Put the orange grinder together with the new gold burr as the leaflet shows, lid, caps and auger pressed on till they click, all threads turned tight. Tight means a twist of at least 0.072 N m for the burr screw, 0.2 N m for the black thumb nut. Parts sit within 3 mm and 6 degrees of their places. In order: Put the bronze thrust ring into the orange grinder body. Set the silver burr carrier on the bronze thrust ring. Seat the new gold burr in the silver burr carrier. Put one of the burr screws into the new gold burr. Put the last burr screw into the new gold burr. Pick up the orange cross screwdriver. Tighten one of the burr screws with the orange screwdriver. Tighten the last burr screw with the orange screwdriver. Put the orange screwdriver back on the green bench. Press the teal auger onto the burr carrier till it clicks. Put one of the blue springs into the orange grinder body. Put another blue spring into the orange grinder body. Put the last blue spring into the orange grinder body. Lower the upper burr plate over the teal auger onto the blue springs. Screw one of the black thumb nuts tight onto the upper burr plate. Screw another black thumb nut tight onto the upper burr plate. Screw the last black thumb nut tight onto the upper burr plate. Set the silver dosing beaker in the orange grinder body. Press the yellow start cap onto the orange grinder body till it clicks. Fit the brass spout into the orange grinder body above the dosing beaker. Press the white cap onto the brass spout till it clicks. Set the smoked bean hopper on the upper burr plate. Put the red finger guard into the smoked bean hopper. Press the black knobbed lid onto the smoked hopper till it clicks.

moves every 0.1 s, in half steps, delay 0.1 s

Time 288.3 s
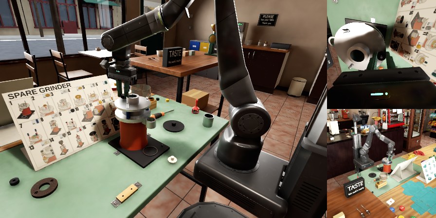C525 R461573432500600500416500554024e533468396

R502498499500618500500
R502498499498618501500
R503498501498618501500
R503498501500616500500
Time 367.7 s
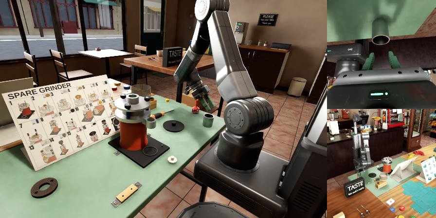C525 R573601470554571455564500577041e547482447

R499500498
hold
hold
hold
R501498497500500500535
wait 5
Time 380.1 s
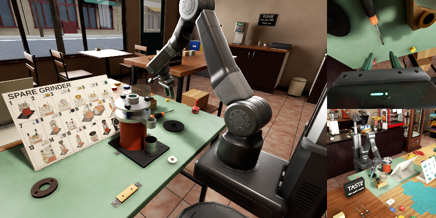C525 R518601511531594517451500587046e531485439

R498514610507532489500
R498516610506530487500
R498522608504528488500
R497528601505526490500
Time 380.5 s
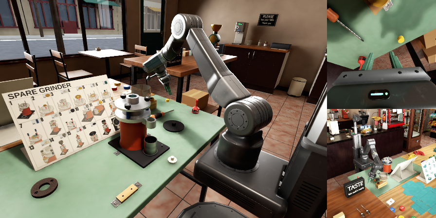C525 R517604535541590510474501597046e526504457

R500532579503520490500
R501534549504514492500
R500526523502508495500
R500510506
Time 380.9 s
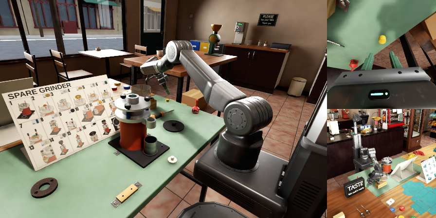C525 R517611553549587504491501600046e522529470

hold
hold
hold
R499498498
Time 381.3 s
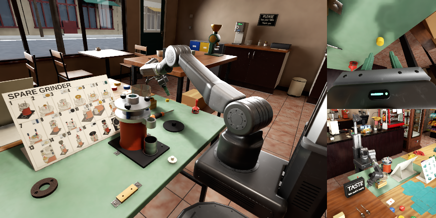C525 R517613554550587504492500600046e521533471

R499500498
R499516496
R500534496
R500542496503498501500
R500542496
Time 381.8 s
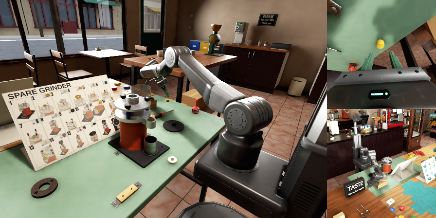C525 R517617554550587504492500600046e521535472

R500536496500500500500
R499528498
R499514498
hold
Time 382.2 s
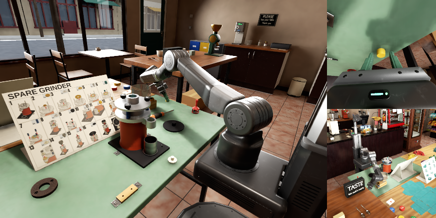C525 R517625554550587505491500600046e520539473

hold
hold
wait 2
R501496497
R500496496
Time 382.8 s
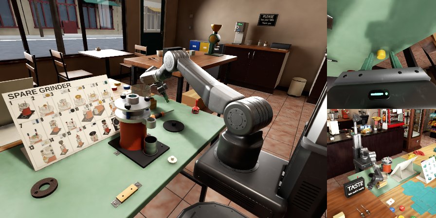C525 R517626553550587505491500600046e520539473

hold
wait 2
R499498498500500500460
R499498498500500500460
R501498497500500500460
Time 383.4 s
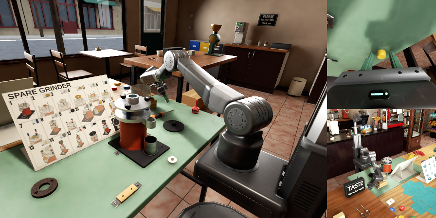C525 R517626553550587505491500600046e520539472

hold
R501496497502500499460
R499496498502500499475
hold
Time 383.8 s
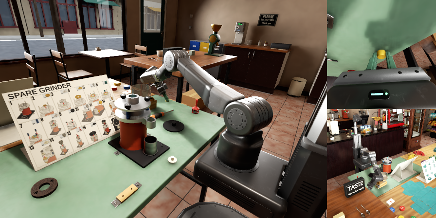C525 R517626553550586505491500600025e520538472

hold
R501488497
R501470497
R502454478500510500500
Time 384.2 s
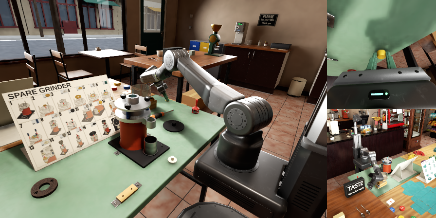C525 R517624553550586505491499600025e520538472

R506448442500528500500
R511452408500542500500
R513464386498552501500
R511476376498560501500
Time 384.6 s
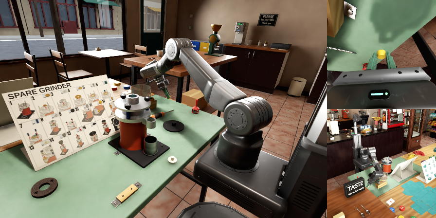C525 R518614539549587494514499599025e521525468

R510484372498564501500
R509488371498568501500
R507490371498574501500
R505492372497576499500
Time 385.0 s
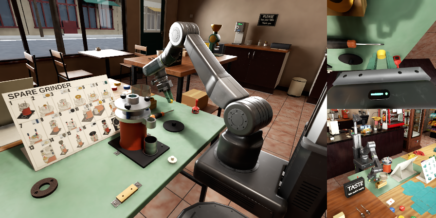C525 R521611512540587471559499580025e525508460

R504494375497578499500
R502496375498578501500
R502496375500578500500
R499498377500580500500
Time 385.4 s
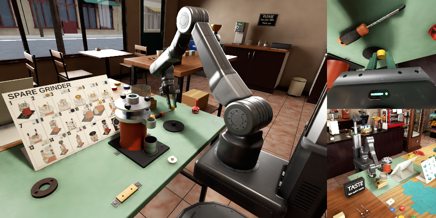C525 R521610484518587453594499534025e531494452

R497500377499578503500
R497502379499576503500
R496502382500574500500
R494502382500572500500
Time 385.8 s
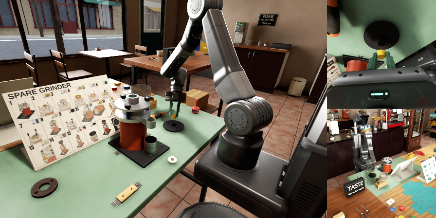C525 R521611458489587452597500477025e539482441

R493504383500568500500
R489506386498562501500
R486508388498558501500
R478510401500548500500
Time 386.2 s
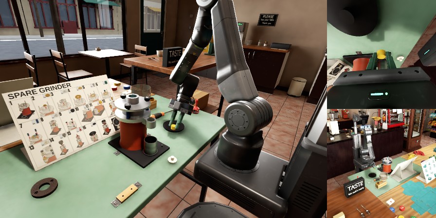C525 R519612433467587462575499433025e544473429

R471512423500534500500
R464514445500520500500
R462514461
R461512470
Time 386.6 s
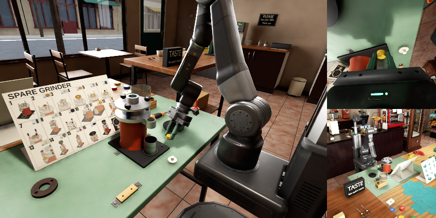C525 R512615418460587471558499418025e540471421

R463510475499500503500
R474508482
R488504492
hold
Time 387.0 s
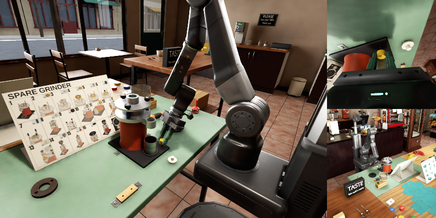C525 R505617413460587471558499418025e533473419

R502498499
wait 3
R503500501
hold
hold
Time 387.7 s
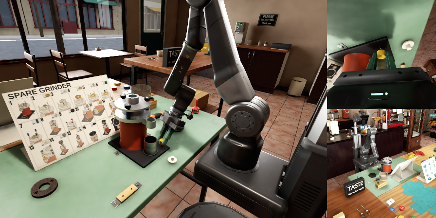C525 R505617413459587471558499418025e533473419

hold
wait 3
R500506500
R500512500
R500514500
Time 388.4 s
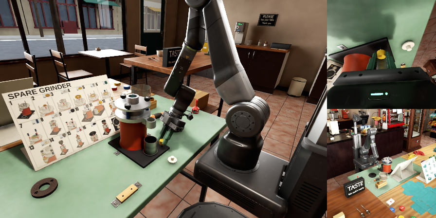C525 R505618413459587471558499418025e532474419

R501512497
R502512499
R502512499502502499500
R499514498
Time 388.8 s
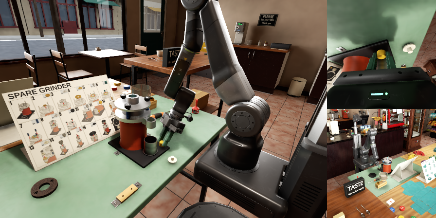C525 R505621413459586471558500418025e530476422

R499510498500500500500
R499506498
R499508496
R497510497
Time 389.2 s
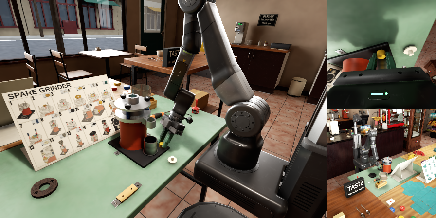C525 R505623413459587471557500418025e528477424

R496510495
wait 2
R497506497
R499502496
R499498498
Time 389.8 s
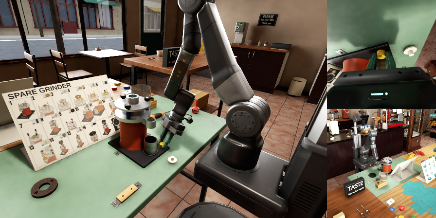C525 R505623413459587471557500418025e528478424

R499494498
hold
hold
R499494498498500501521
